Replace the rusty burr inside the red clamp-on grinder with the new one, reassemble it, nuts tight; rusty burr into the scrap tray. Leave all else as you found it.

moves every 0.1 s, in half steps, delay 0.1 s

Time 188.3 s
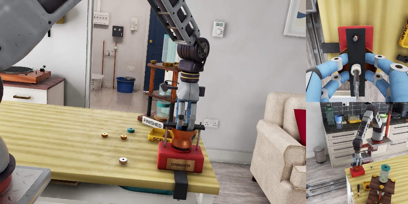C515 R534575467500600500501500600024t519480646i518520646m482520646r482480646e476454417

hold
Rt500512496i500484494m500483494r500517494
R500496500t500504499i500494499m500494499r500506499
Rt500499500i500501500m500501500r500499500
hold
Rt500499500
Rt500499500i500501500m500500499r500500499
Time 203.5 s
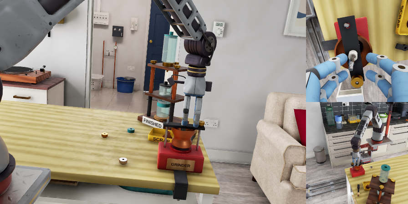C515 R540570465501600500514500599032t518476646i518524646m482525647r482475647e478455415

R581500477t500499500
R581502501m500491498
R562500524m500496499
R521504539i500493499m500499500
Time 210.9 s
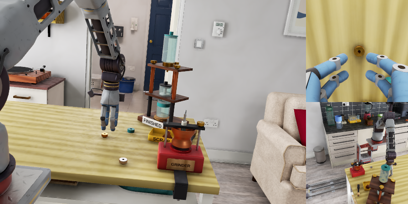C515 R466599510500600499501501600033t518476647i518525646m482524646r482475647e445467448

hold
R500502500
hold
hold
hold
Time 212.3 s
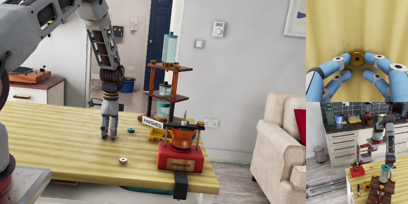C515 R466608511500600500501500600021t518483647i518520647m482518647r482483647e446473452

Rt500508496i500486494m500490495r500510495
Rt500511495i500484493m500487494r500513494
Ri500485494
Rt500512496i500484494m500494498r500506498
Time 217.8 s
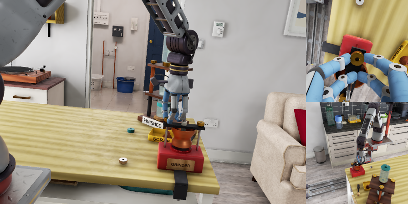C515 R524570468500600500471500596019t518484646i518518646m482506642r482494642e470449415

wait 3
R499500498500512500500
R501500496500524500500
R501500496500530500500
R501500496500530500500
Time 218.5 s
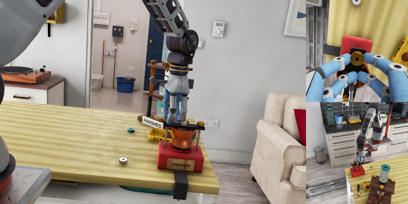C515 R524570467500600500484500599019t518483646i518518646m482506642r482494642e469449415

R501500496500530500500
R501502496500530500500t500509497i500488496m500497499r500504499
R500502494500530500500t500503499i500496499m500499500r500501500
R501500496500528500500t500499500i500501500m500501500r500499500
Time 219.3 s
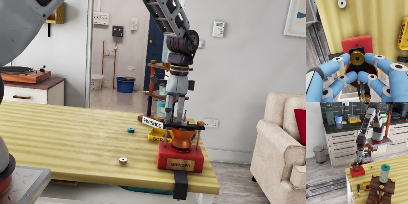C515 R524570466500600500514500599023t518481647i518520646m482508643r482492643e470449414

R504498501t500493500i500507500m500510502r500489502
R503498503t500495500m500513503r500487503
R502498518i500504500m500512503r500488503
R495500534i500501500m500508502r500492502
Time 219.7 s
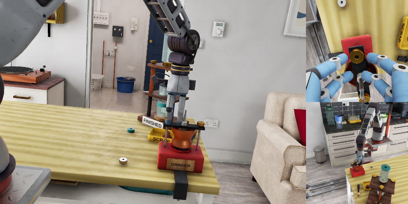C515 R525569466500600500514500599034t518476647i518526646m482517645r482482645e470449414

R463502533i500498500m500505501r500495501
R430502519m500503501
R423502498t501508498
R437502474t500503499
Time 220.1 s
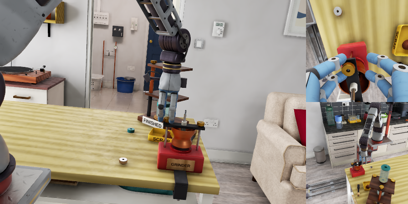C515 R515569470500600499514501599034t518475647i518525646m482524646r482470647e465447416

R479502461t500501500r500506499
R524500453t500499501
R561500463r500501500
R579500478
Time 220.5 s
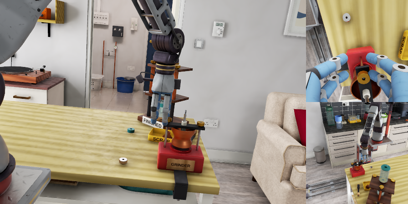C515 R516569463500600500513500599033t518475647i518525646m482533648r482476646e465445412

R579502501500502500500m500490498
R564500526m500496499
R522502539i500491499m500499500
R480500545i500497500
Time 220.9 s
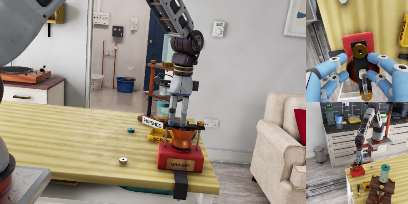C515 R528570466500600500514500599034t518475647i518525647m482524646r482476647e472450415

R440500539i500499500
R421500522
R421502499t501508498
R437502474t500503499
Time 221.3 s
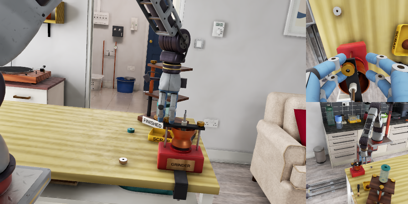C515 R517570471500600500514500599034t518474647i518524647m482524647r482469648e467448417

R478500461r500507499
R524498453r500502500
R561500463
R579502478
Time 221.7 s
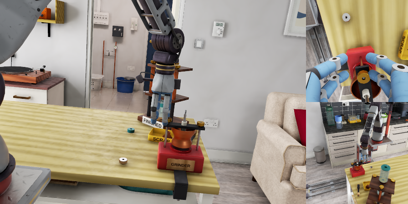C515 R516569463500600501514499599032t518476646i518524647m482533648r482476647e465444412

R577502502m500490498
R564500526m500496499
R522502539i500492499m500499500
R480500545i500497499
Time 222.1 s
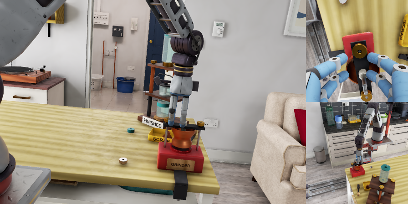C515 R528570466500600500514500599033t518476646i518525647m482524646r482476647e472450415

R441500538i500499500
R421500522
R419502499t501508499
R437502474
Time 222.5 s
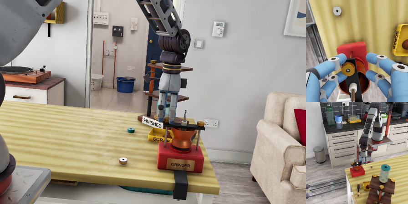C515 R517570471500600500514500599033t518475647i518524647m482524647r482469648e467448417

R478502461t500501500r500507498
R524500453t500499500r500502499
R561500463
R580500480m500495499
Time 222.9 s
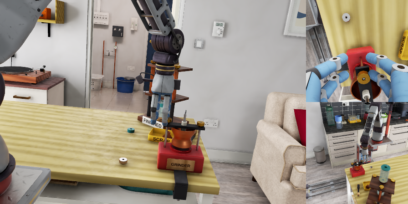C515 R516570463500600501514499599033t519476647i518524647m482533648r482476646e465445412

R579502501m500490498
R564500526m500496499
R522502539i500492498m500499500
R480500545i500497499
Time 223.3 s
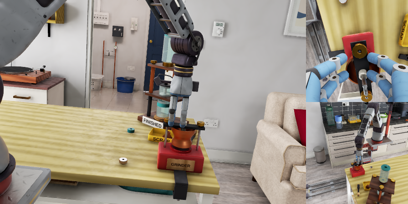C515 R528570466500600500514500599034t519475647i518525647m482525647r482476646e472450415

R441500536i500499500
R418500521
R419500499t500508499
R440500475
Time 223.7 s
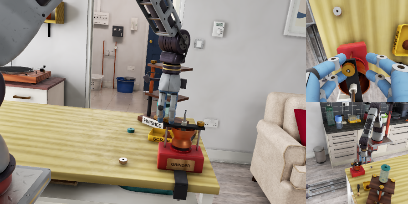C515 R515570470500600500514500599033t518475647i518524647m482524647r482470647e465447416

R479502461t500501500r500507499
R524500453r500502500
R559500464
R580500480
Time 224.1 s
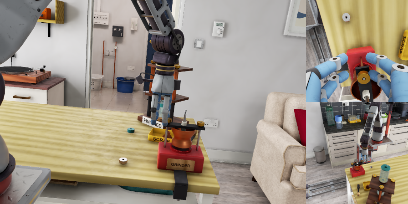C515 R516570463500600501514499599032t518476647i518524647m482533648r482476646e465445412

R579502501m500490498
R564500526m500496499
R522502539i500492498m500499500
R480500545i500497499
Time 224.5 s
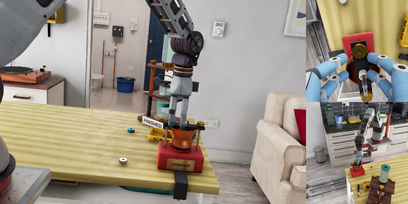C515 R528570465500600500514500599033t518476647i518525647m482525647r482476647e471449414

R441500536i500499500
R419500523i500501500
R420500501t501508498
R439500473t500503499
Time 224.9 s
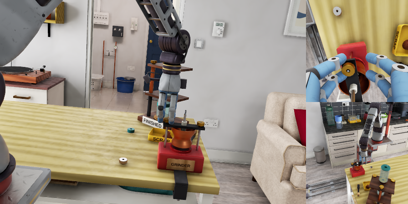C515 R517570471500600500514500599033t518475647i518524647m482524647r482468648e467448417

R479502461t500501500r500507499
R524500453t500499500
R559500464r500501500
R577500479m500495499
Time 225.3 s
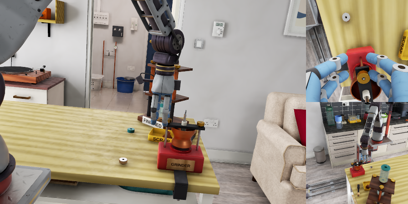C515 R516570463500600501514499599033t519476646i518525646m482533648r482476647e465445412

R561502506m500490498
R537500527i500496500m500496499
R514502522i500492499m500499500
hold
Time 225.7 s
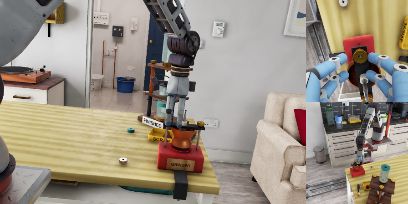C515 R525570465500600500514500599035t519475646i518526647m482524646r482476647e470448414

Ri500499500
hold
R499500503
R499500520500494500500
R491500535500490500500
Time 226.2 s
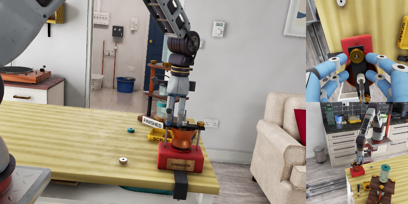C515 R525570467500600500513500599033t519475646i518524647m482524647r482476647e470449415

R460500531500486500500
R429500515500486500500
R422502490500486500500t500508499
R440502464501488502500t500503500
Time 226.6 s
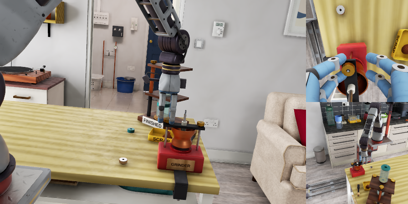C515 R515570470500600500503500600033t519475646i518524647m482524647r482470648e465447416

R484500455500488500500t500501500r500507499
R531500455500488500500r500502499
R568500476500486500500t500499500
R586500497500486500500m500496499
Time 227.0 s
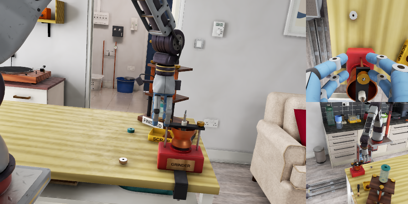C515 R515570463500600500494500600032t519476647i518524647m482532648r482476646e464444412

R578502521498488501500m500490498r500499500
R555500542499488498500m500496499
R510502545499488498500i500492499m500499500
R463500539500488500500i500497499
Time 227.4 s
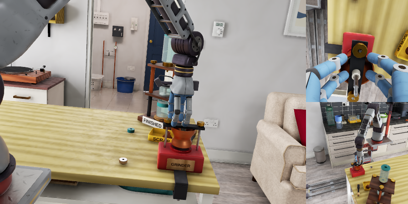C515 R528571469500600500484500599034t518475647i518525647m482524646r482475646e472451416

R430498517500486500500i500499500
R420500495500486500500r500505500
R439500473500488500500t501508499r500502500
R479502461500486500500t500502500i500498500m500498500r500501500
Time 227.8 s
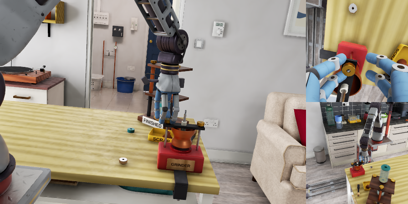C515 R515570468500600500474500597033t518475647i518524647m482524647r482470648e465446415

R498502471500476500500t500504500i500494500m500495500r500503499
R510504486500470500500t500506500i500491500m500491500
R508504497500478500500t500509500i500489500m500489500
Rt500511500i500494500m500498500
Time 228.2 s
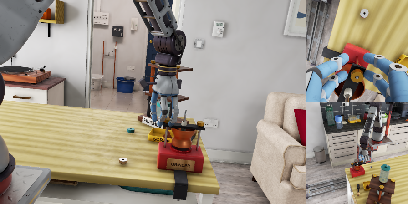C515 R515571465501600500458500591019t518481647i518517647m482519647r482473647e465445413

Rt500505500i500494500m500500499
Rt500501500i500498500m500496499r500502500
R501500497t500506496i500487494m500483494r500514496
Rt500517491i500473485m500468485r500530488
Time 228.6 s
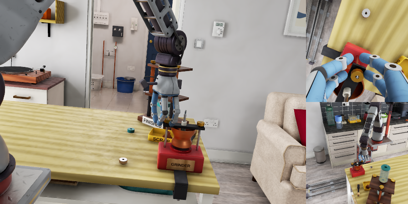C515 R515571465501600500457500590007t518487646i518510646m482519647r482476646e465445413

Rt500527483i500462473m500455472r500541477
Rt500524485i500467476m500453469r500539477
R501500497498500501500t500518489i500476483m500459476r500531484
R500500500498506501500t500511493i500485490m500467483r500523490
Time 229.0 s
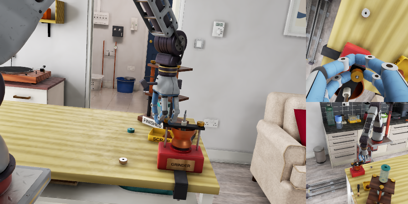C515 R516571465500600501457500590000t518492643i518502642m482518647r482482644e465445413

R500500500498520501500t500504497i500494496m500476490r500513495
R499500503500530500500t500497500i500503501m500486495r500503499
R499500503500534500500t500493502i500509504m500492498r500497501
R499500503500534500500
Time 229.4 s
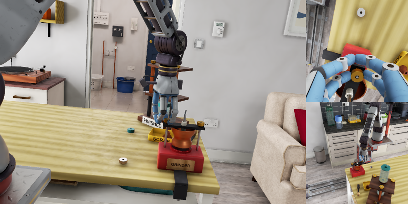C515 R515571465500600501471499596000t518490643i518504642m482518647r482481645e465445414

R501500504498534501500t500501500i500499500m500485495r500506499
R501500504500530500500t500516492i500478487m500468484r500524490
R501500502500522500500t500528484i500464473m500455470r500538478
R502500499500516500500i500469476m500455469r500538477
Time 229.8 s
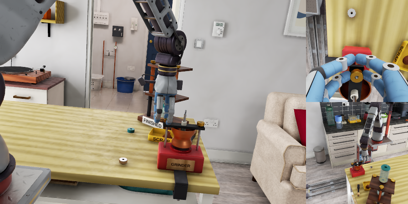C515 R515571467500600500493500600000t518492642i518502641m482516647r482482645e465446414

R500500500500500500500t500516491i500478485m500461477r500531484
Rt500509495i500486492m500469484r500522490
Rt500503498i500495497m500479490r500513495
Rt500496501i500505502m500488496r500503499
